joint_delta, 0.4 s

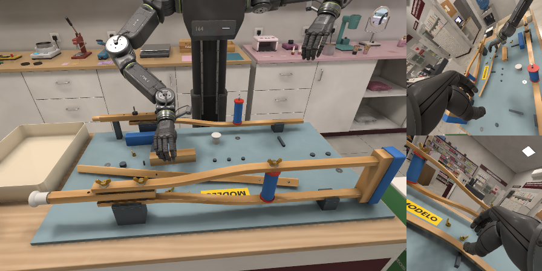R joints 51 38 -84 81 -10 -41 102, 640 -180 101, 42 12 -90, 91 -12 40, 31, tips 12 18 104, 17 61 105, 4 61 105, -11 61 102, -23 63 92. L joints 121 76 -118 115 104 -52 -10, 476 273 359, 0 -1 -100, -71 70 0, 31, tips 13 -17 105, 18 -61 105, 4 -61 106, -10 -61 103, -23 -63 92. Torso joints 921. Base. Camera 1207 -118 551, -83 5 -55, 7 100 -1

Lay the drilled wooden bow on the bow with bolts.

R495464508426481521520499t501501499i500500500m500500500r500500500 L501500500500501499500501t500500500m500500500l500500500 B500500500
